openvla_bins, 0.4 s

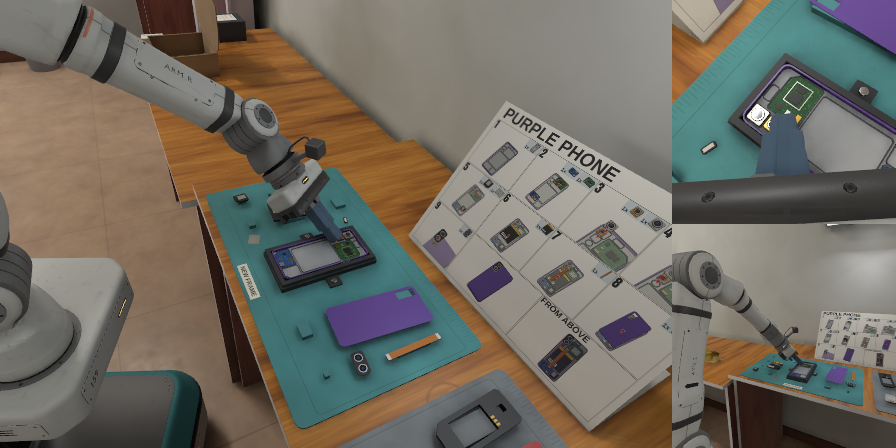R -6 16 717, 58 75 31, -39 59 -70, 0. Base. Camera 513, 6 -75 -66

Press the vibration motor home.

128 115 117 128 128 128 8 128 128 128
